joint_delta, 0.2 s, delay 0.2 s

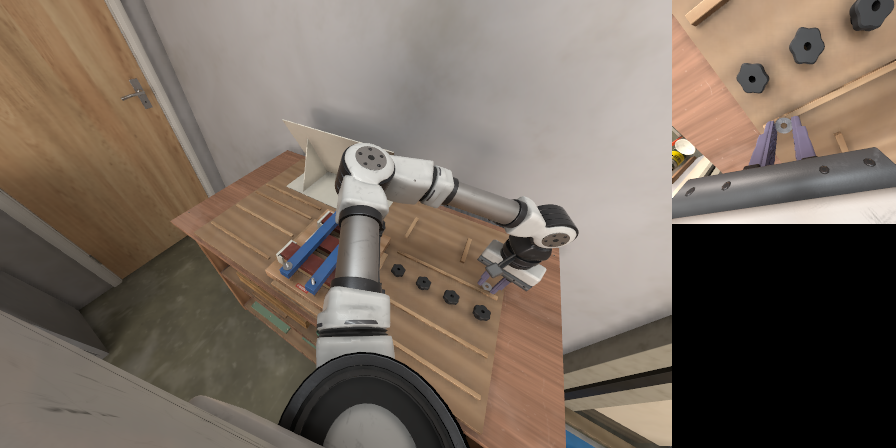R joints -20 104 100 107 79 77 -55, 648 -259 59, 1 0 -100, 50 87 1, 22. Torso joints 617. Base. Camera 246 25 589, 66 22 -72, 32 -95 0

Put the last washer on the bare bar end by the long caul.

R334549431641458511522496 B500500500
